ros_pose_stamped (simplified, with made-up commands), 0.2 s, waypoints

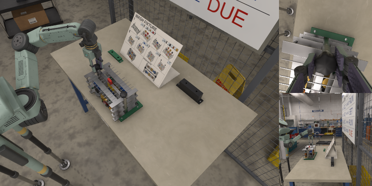R 621 67 177, -1 1 -100, 97 24 0, 33. Base. Camera 327 -659 958, 37 45 -81, 77 -64 0
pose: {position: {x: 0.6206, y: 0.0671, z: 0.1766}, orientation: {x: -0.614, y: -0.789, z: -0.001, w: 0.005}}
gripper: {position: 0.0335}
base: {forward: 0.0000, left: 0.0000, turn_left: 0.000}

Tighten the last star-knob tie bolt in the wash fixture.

pose: {position: {x: 0.6222, y: 0.0644, z: 0.1766}, orientation: {x: -0.795, y: -0.607, z: -0.002, w: 0.000}}
gripper: {position: 0.0247}
base: {forward: 0.0002, left: -0.0002, turn_left: 0.000}
